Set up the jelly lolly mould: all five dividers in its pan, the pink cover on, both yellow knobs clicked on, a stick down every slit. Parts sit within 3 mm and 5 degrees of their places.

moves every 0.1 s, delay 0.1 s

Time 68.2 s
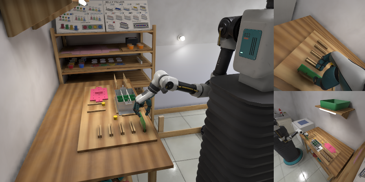C524 R506632475499600500402499481024t515527624i524566625m506567625r490540566l478539560e606603489

R499515501t500505500i500494500m500495500
R499514501t500505500i500494500m500494500
R499509500t500504500i500494500m500495500
Rt500505500i500494500m500494500
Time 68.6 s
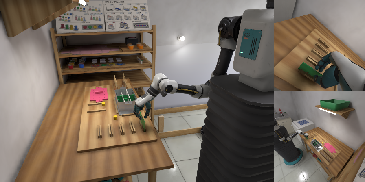C524 R506637476500600500402500481012t515533624i524560626m506561626r490540566l478539560e607603489

R500499499500500500500t500505500i500494500m500494500
Rt500505500i500494500m500494500
Rt500505500
Rt500505498i499497498m500498498l501500499
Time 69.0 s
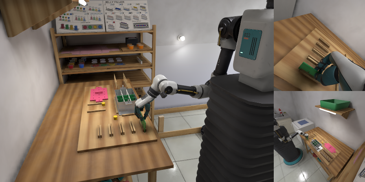C524 R506639476500600500402500481001t515537625i524554626m506554626r490540566l478539560e607603489

R500499499t501512495i498495497m500496496r500500498l501500498
R500498499t502518492i498492496m499493495r500500497l501500497
R500491499
R500481499t502516494i498491497r500500497l501500497
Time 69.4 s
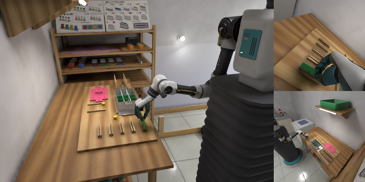C524 R506639476500600500402500481000t515539624i524553626m506553625r490540564l479539558e607603489

R500466499i497491496r500500497
R500455499l500500498
R499448502r500500497l500500498
R498448505
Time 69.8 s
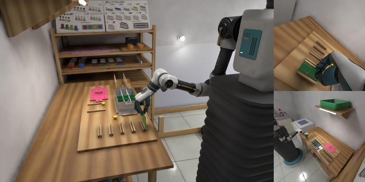C524 R506628476499600500402499481000t515540624i523552625m506553625r490540561l479539555e604603490

R497460509r500501497l500501498
R496474512500501500500
R496486513499506500500
R496491514498512501500r499501498l500501498
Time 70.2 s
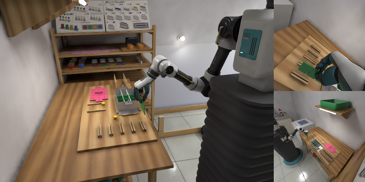C524 R505613478499600500402500481000t515540624i523552625m506553625r491540558l479540553e597601497

R494494519498517502500
R492496525499519502500
R490497532499520502500m500493497r500502499l500501499
R489498535498520502500
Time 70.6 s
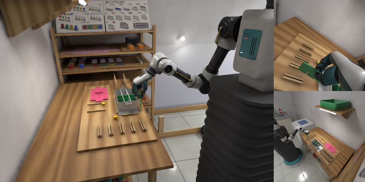C524 R502610487497600498400497501000t515540624i523552625m506553625r490541556l478541551e596599504

R488498536498520502500
R488498536499521503500
R489498535499521503500
R489498535499520503500
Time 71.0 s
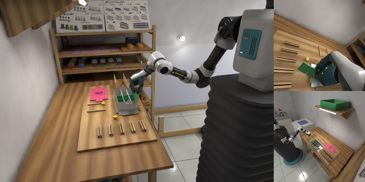C524 R498609499495600496403496524000t515540624i523552625m506553625r490543556l478542550e595594515

R489498536499520502500
R488498536499520502500
R488498536498521502500
R488498536498521503500
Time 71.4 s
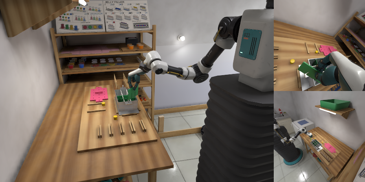C524 R492609516490599497416493553000t515540624i523552625m506553625r490543556l478542550e592589523

R489497536499521503500
R489498535499520502500
R489498535499520502500
R488498536499520502500
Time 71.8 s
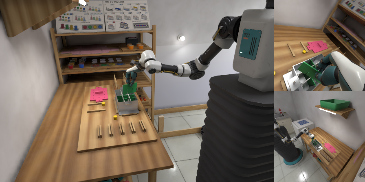C524 R488609528486599497432492573000t515540624i523552625m506553625r490543556l478542550e588586526

R488497537499521503500
R489498536498521503500
R490498532498520502500
R492498527499520502500
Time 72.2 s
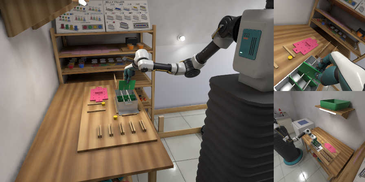C524 R483609545482598499457493590000t515540624i523552625m506553625r490543556l478542550e581583527

R494498519499517502500
R496500512500514502500
R496502513500508501500
R496505516500504501500
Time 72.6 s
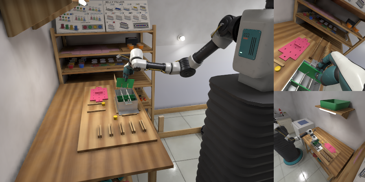C524 R479609554480598501480494598000t515540624i523552625m506553625r490543556l478542550e574581523

R497509514
R499511507
R500508501
R501503499
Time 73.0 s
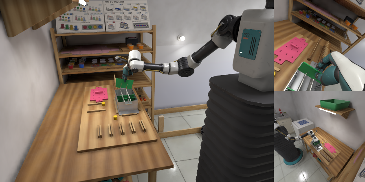C524 R478613559479598502483495598000t515540624i523552625m506553625r490543556l478542550e572580523

hold
hold
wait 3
R502497499
hold
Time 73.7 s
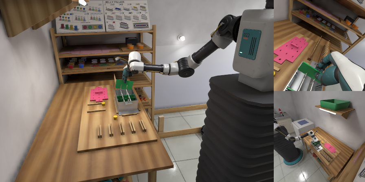C524 R478614559479598502483494598000t515540624i523552625m506553625r490543556l478542550e572581522

hold
hold
Rt502515494l501499502
hold
hold
Rl501499501
Rl501499501
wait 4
R500503499500500499500
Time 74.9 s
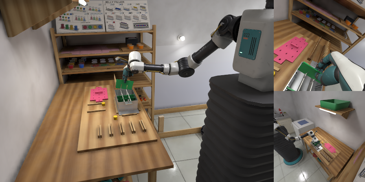C524 R478614559479598502483494598000t515540624i523552625m506553625r490543556l479540553e573581523

R500507499
R500511499
R501512499
R501513499
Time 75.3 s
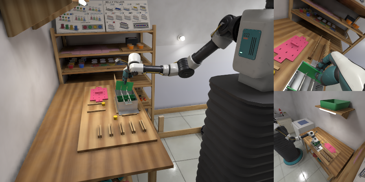C524 R478617559480598502483495598000t515540624i523552625m506553625r490543556l479540553e572581521

R502513500
R502511500
R502509499
R501507499
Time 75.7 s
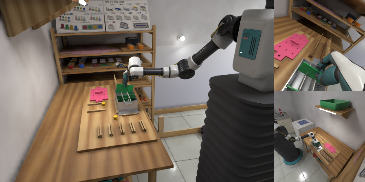C524 R478623559480598502483495598000t515540624i523552625m506553625r490543556l479540553e572582520

R501506499
R499505499501500496500
R498504499502500493500
R496504498502500491500
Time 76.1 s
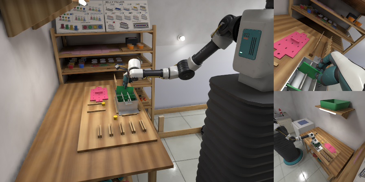C524 R478626559483599503483494598000t515540624i523552625m506553625r490543556l479540553e572583518

R496505498502500490500
R496505498502500491500
R497506498502500492500
R499508498502500494500
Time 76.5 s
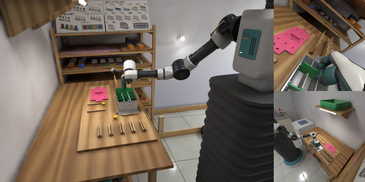C524 R476628559494600505482494598000t515540624i523552625m506553625r490543556l479540553e563581512

R499509498501500496500
R501512499
R501513499
R502513499
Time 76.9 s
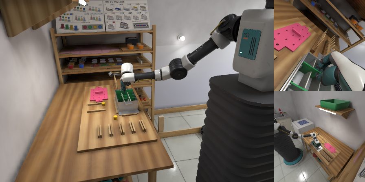C524 R476634559501600506482494598000t515540624i523552625m506553625r490543556l479540553e558578508

R501509499
hold
R501500499
hold
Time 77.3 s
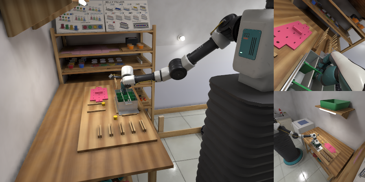C524 R476637559500600506482494598000t515540624i523552625m506553625r490543556l479540553e557578506

hold
R502499499t502511496i499494498m500495498l500499501
Rt501504499i500498499m500498499
R501498499t500499500i500501500m500501500l500501500
R501497499t500497500i500503500m500503500l500501500
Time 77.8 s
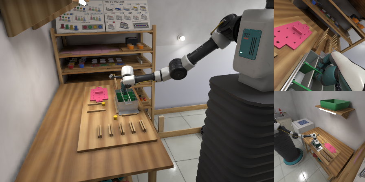C524 R476637559500600506482494598000t515539624i524553625m506553625r490543556l479539553e557578506

R501491499t500495500i500505500m500505500
R502483499t500488500i500513500m500514500r500498504l500500502
R502470500t500491500i500511500m500511500r500499503l500500503
R502462499m500507500r500498507l501499503
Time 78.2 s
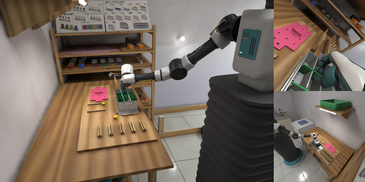C524 R476633559501600506482494598016t515531624i524562625m506563625r490542558l478540554e558579507

R503460499r500500504l500500502
R505467498r500500504l500500502
R506478498500497499500r500500502l500500502
R506485498499494500500r500500502
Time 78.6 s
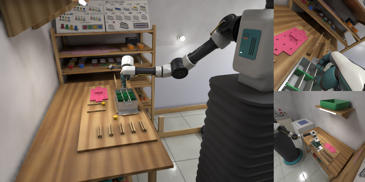C524 R477620558500600506482494598024t515527624i524566625m506566625r490542563l478540557e560579511

R509489498499489500500l501500502
R512488497499486500500r500500502
R515488497499483499500r500499501
R517487496498482499500r500499501
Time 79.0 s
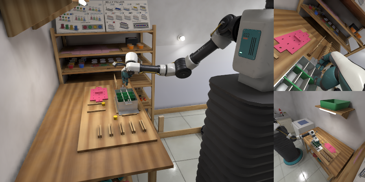C524 R480616557500600505467495594024t515527624i524566625m506566625r490541565l479540559e567580518

R518487495498481499500l500499500
R518487494498480500500
R517487495498480500500
R517487495498481500500
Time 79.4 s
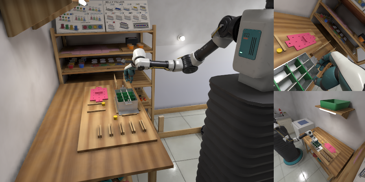C524 R487612556499600503444497582024t515527624i524566625m506566625r490540566l478539559e580578531

R515488495498482499500
R514489495498484499500
R510491497498488500500
R507494497499492500500
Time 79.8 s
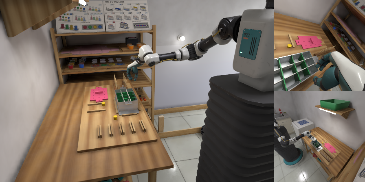C524 R492608554500600502426499567024t515527624i524566625m506566625r490540566l478539559e591563549

R503496497499496500500
hold
hold
hold
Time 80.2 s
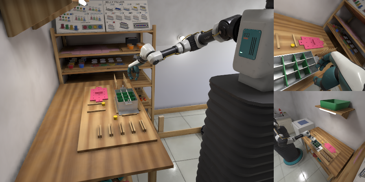C524 R494607554500600500423499563024t515527624i524566625m506566625r490540566l478539559e593549555

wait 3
Rt500496502i500506502m500496498
Rt500484503i498519503m499484486
Rt501473502i496528501m499479469
Rt501469499i493531497m500481460
